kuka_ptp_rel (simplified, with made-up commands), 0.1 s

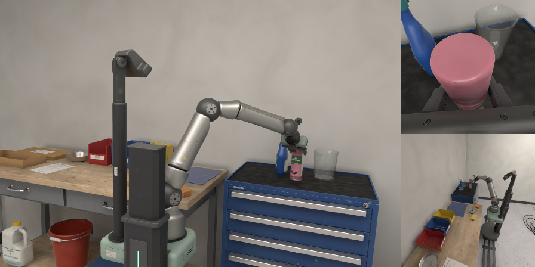R joints 32 23 -27 86 66 48 101, 542 -448 1123, 78 -15 -60, -19 -98 0, 56. Torso joints 441. Base. Camera -1157 -579 1446, 93 35 -15, 35 -93 3

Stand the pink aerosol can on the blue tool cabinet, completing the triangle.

PTP_REL {A1 0.28, A2 0.56, A3 0.17, A4 0.16, A5 0.56, A6 -0.20, A7 -0.50}
GRIP(45.6)
